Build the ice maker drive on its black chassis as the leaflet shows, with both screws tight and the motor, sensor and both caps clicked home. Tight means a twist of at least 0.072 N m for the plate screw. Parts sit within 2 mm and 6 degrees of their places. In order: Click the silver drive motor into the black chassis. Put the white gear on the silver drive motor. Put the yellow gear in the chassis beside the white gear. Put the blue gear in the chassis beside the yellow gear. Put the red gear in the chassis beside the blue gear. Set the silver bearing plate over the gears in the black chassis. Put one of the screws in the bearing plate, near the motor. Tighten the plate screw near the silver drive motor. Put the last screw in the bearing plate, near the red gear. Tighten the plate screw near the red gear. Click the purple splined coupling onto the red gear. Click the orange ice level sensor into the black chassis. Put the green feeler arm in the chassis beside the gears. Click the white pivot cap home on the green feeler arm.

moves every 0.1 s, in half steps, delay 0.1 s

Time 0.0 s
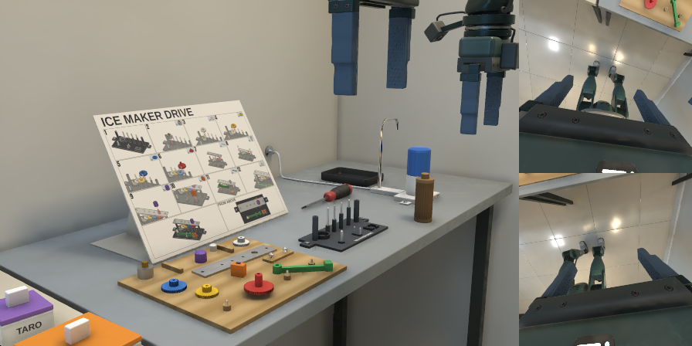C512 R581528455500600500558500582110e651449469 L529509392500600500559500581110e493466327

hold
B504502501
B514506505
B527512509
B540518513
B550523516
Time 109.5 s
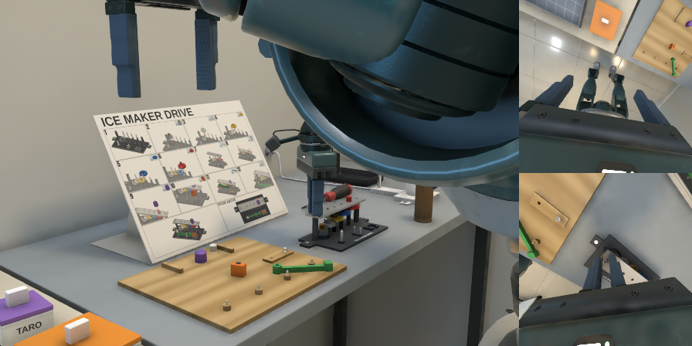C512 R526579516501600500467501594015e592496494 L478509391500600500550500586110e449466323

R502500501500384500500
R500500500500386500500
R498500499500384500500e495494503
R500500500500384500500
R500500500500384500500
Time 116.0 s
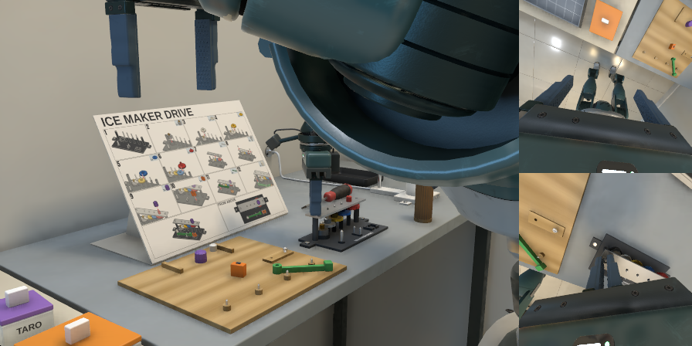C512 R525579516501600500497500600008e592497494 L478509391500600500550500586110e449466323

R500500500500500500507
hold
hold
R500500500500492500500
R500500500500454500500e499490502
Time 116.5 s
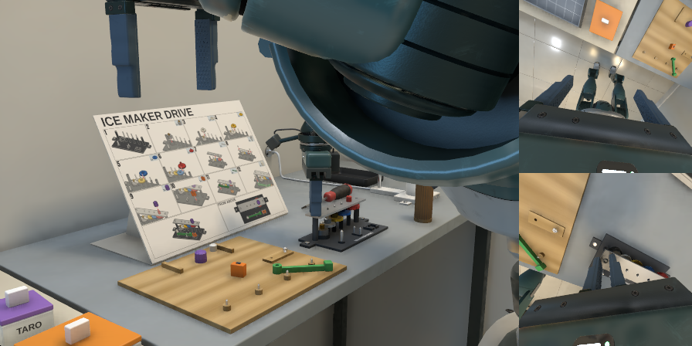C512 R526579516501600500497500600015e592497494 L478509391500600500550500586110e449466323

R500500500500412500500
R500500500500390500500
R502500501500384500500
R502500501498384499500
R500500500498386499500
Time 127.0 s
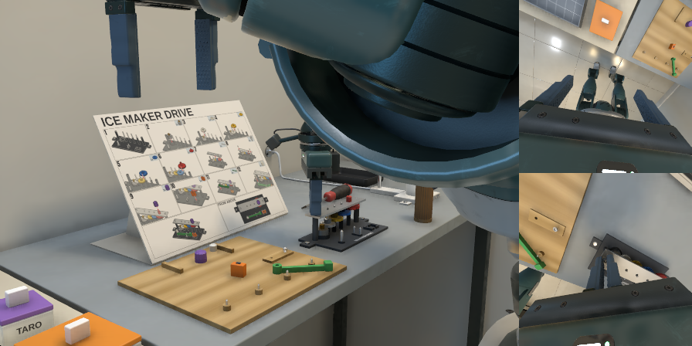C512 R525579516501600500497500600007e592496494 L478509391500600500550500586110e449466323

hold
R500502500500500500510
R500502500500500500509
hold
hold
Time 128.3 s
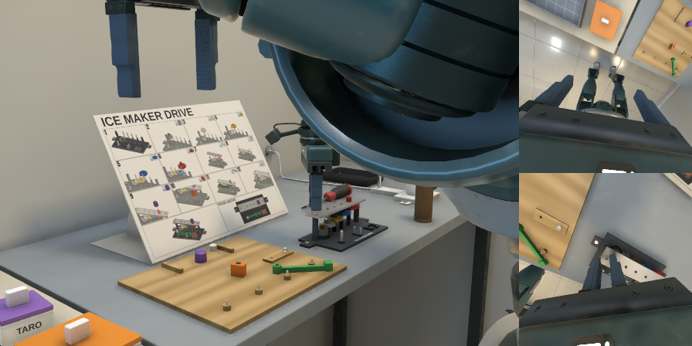C512 R525575516501600500492500600017e593495494 L478509391500600500550500586110e449466323

R488488484498440499500
R485496482500432500500e491494503
R485500481500428500500e489494503
R485500481500426500500e491498501
R485500481500428500500e491500501
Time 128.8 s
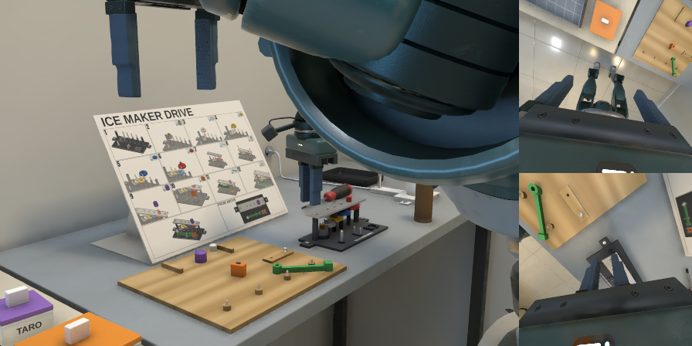C512 R522572511501600500438501579022e591494495 L478509391500600500550500586110e449466323

R485500481499426502500e492498504
R485500481499426502500
R485500481500426500500
R485500481500428500500
R485500481500428500500
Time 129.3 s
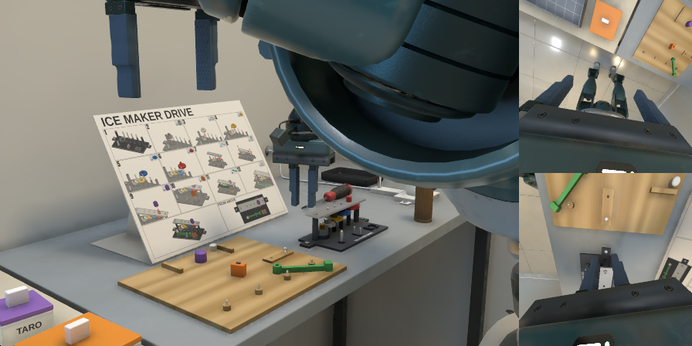C512 R519572507501600500405501530022e589494495 L478509391500600500550500586110e449466323

R485500481500428500500
R485500481500426500500
R487500481500426500500
R487500481500428500500e487494502
R486500479500426500500e484494503
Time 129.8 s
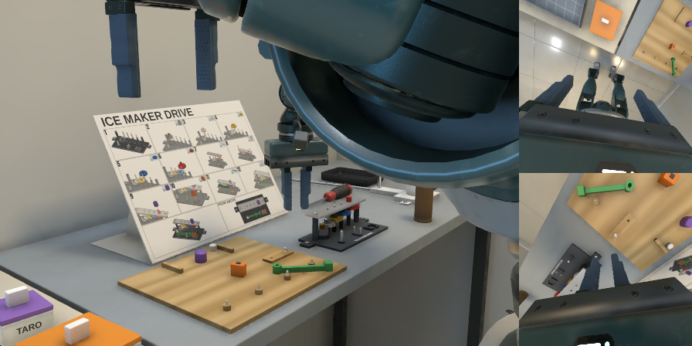C512 R515572501501600500406501466022e586495495 L478509391500600500550500586110e449466323

R485500481499428502500e487496502
R485502481497428501500
R485504482500430500500
R488514484500440500500
R492526487500452500500
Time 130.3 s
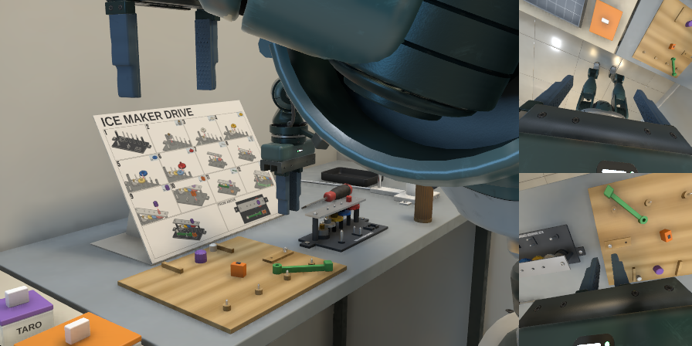C512 R511572496501600500446501416022e582494496 L478509391500600500550500586110e449466323

R494538492500470500500
R497542497500484500500
R500536500
R500524500
R500512500
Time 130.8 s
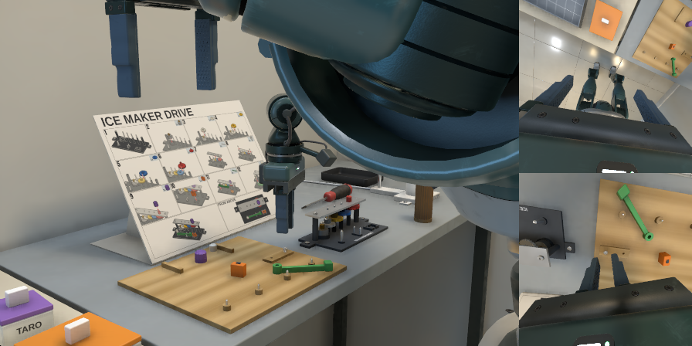C512 R510581495501600500469500405022e579497496 L478509391500600500550500586110e449466323

hold
hold
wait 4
R500506500
R500512500500498500500
R500522500
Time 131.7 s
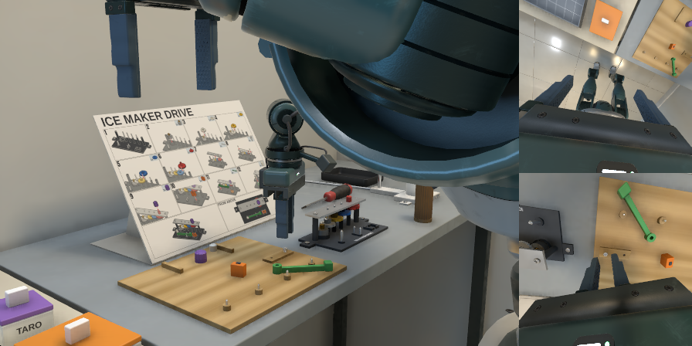C512 R510583494501600500468500405022e579498496 L478509391500600500550500586110e449466323

R500528500
R500528500
R498524499
R500516500
R500508500
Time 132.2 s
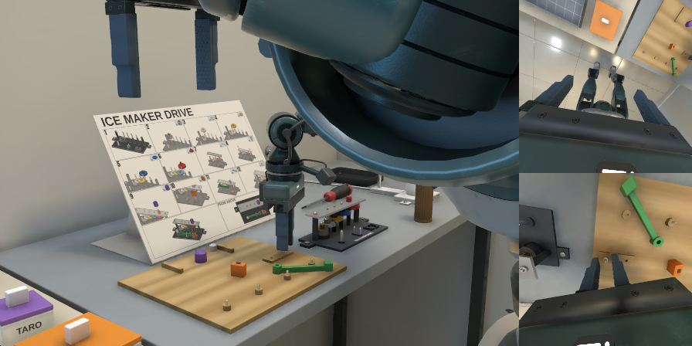C512 R510589494501600500469500405022e577500495 L478509391500600500550500586110e449466323

hold
hold
R500500500500500500478
hold
hold
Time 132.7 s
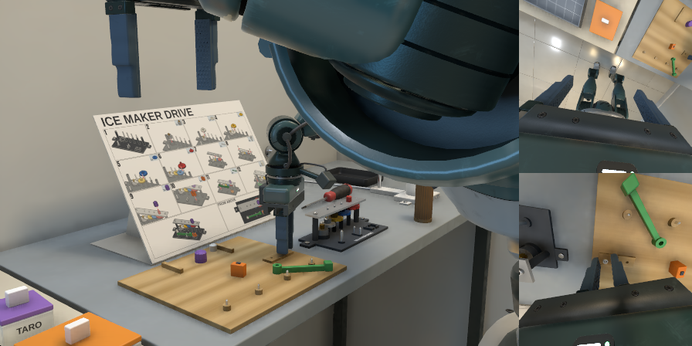C512 R510590494501600500469500405016e576500495 L478509391500600500550500586110e449466323

hold
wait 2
R500496500
R500490500e502492501
R500474500e504486501
R500458500e512478502
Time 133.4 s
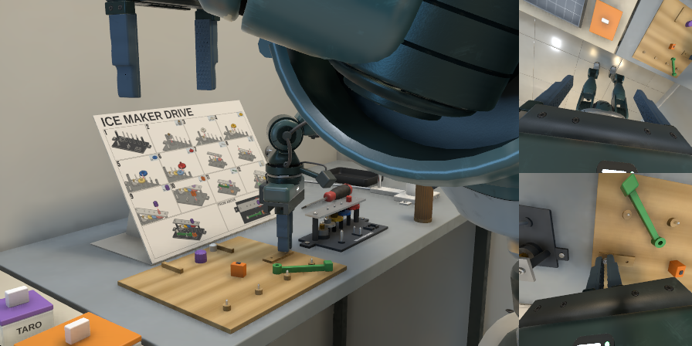C512 R510589494501600500469500405008e576500495 L478509391500600500550500586110e449466323

R502440501500498500500
R505428504500492500500
R512434514500480500500
R522446528500468500500
R534468545500452500500
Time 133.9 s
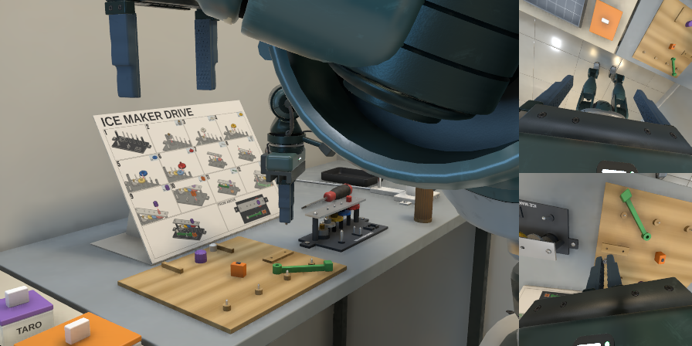C512 R511574496500600500476501403008e582494496 L478509391500600500550500586110e449466323

R543482556500436500500
R551494563500428500500
R554498566500424500500
R554500568501424498500
R552498567503424499500
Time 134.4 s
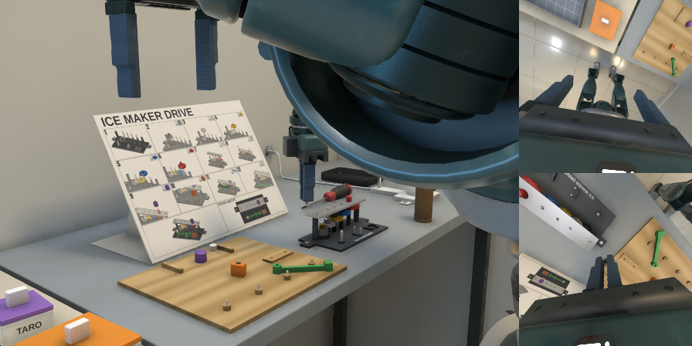C512 R522569510500600500530500405008e593494494 L478509391500600500550500586110e449466323

R551498565502422501500
R553498565500422500500
R553498565500422500500
R553498565500422500500
R553498565500422500500
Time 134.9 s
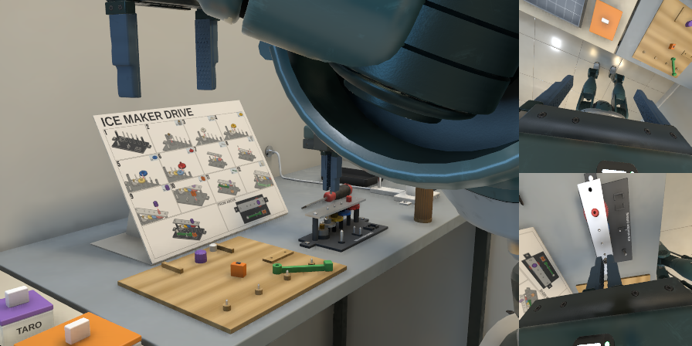C512 R535569527500600500584500445008e600495493 L478509391500600500550500586110e449466323

R553500565503424499500e504496499
R547506561503430499500e497496501
R542512553500438500500e492500504
R531522541500452500500e488504505
R521526528502466501500
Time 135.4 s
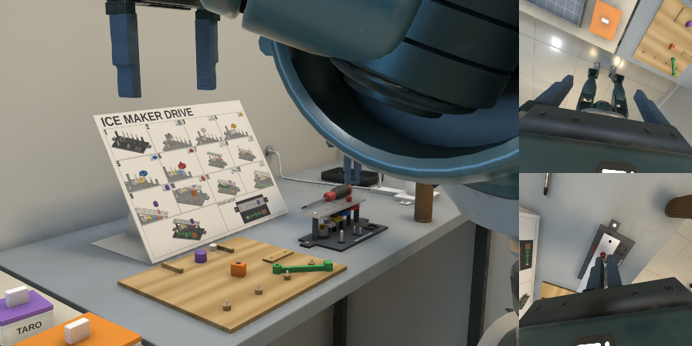C512 R548570543500600500600500505008e600495492 L478509391500600500550500586110e449466323

R510528514503482499500
R503522503
R500512500
hold
hold
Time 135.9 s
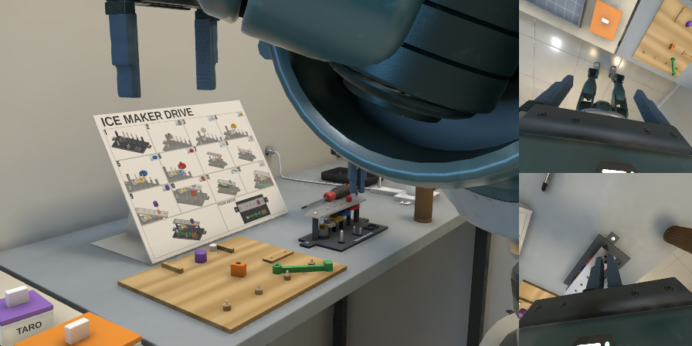C512 R551576547500600501598499521008e598496493 L478509391500600500550500586110e449466323

R500500500
hold
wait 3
R500502500500488500500
R500504500500474500500
R500504500500460500500
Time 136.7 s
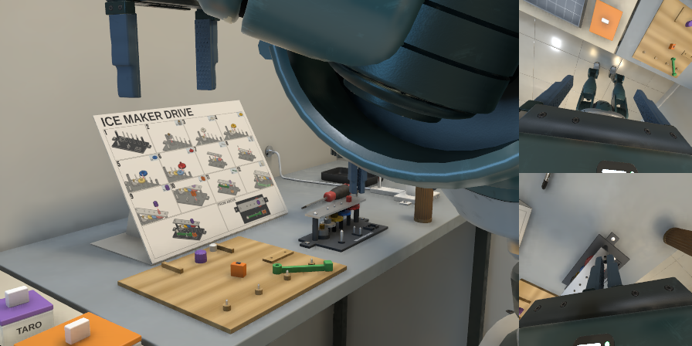C512 R551576547500600501597499526008e598496493 L478509391500600500550500586110e449466323

R500504500500454500500
R500506500500466500500
R500508500500482500500
R500508500
R500508500
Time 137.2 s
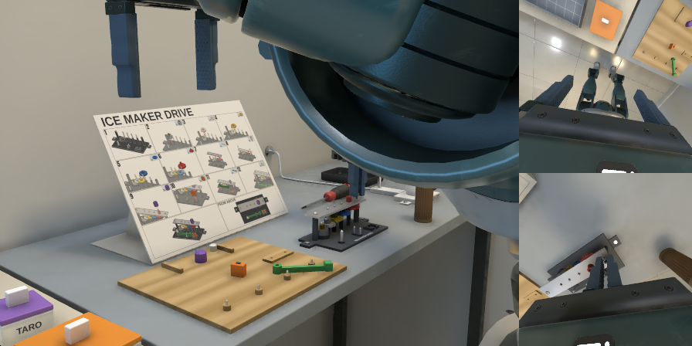C512 R551577547500600501586499551008e597496493 L478509391500600500550500586110e449466323

R500508500
hold
hold
R498504499500546500500
R500504500499592502500
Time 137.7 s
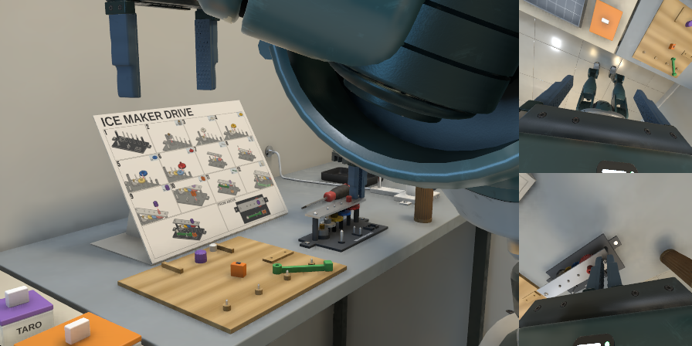C512 R551578547500600501587500549008e597497493 L478509391500600500550500586110e449466323

R500504500499614502500
R500504500499616502500
R500504500500618500500
R500504500499616502500e497494503
R500504500499616502500
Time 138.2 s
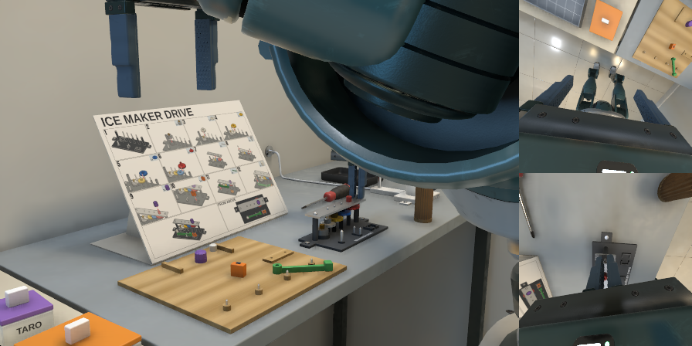C512 R551578547500600501588500453008e597497493 L478509391500600500550500586110e449466323

R500504500499618502500
R500502500500618500500
R500502500498616499500
R500502500499616502500
R500502500499616502500
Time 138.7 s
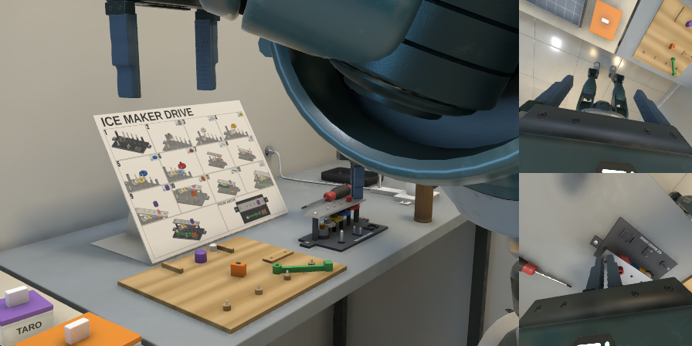C512 R551579547501600501505501400008e597496493 L478509391500600500550500586110e449466323

R500502500500616500500
R500502500500616500500e495494503
R500502500500616500500
R500502500499618502500
R500502500499616502500
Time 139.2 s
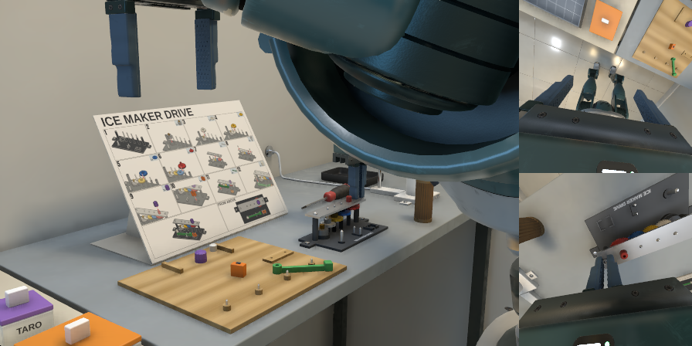C512 R551579547501600501417501444008e596496493 L478509391500600500550500586110e448466323

R500502500499616502500
R500502500500616500500
R498502499500618500500
R498502499499616502500
R498502499499616502500e497494501 Le502500501
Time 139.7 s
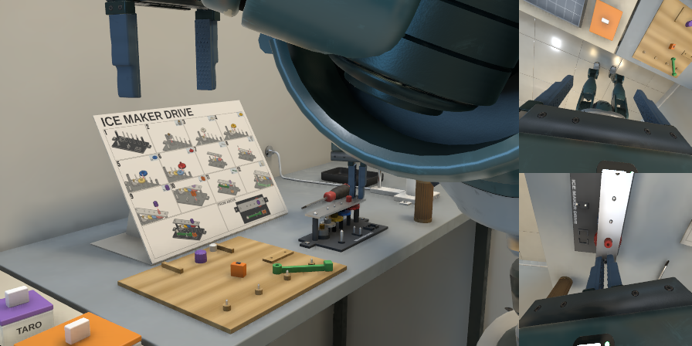C512 R551579547501600501410501543008e596496493 L478509391500600500550500586110e448466323

R498502499499616502500
R498502499499616502500
R498502499499616502500
R498502499497616501500
R498502499497616501500
